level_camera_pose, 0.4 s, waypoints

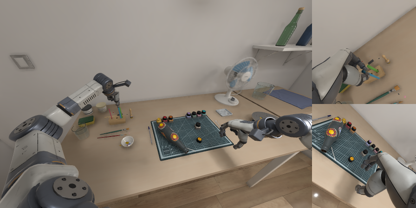R 329 394 297, 0 100 2, -30 -2 96, 50, tips 15 14 124, 24 79 125, 6 79 125, -10 40 66, -21 39 60. L -238 367 539, 1 100 1, 23 1 -97, 0, tips 15 -38 124, 16 -56 125, 6 -44 67, -10 -41 60, -21 -40 54. Camera 544, 0 56 83, 100 0 0
R582598324500600502470498596050t500500500i500500500m500500500r500500500l500500500 L441592385501600501523501403000t500500500i500500500m500500500r500500500l500500500

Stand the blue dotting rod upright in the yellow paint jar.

R582599324t500499500i499501500m500501500l499500499 L465592386501600501523500403000t501491497i502509497m500498496r500499498l500499498
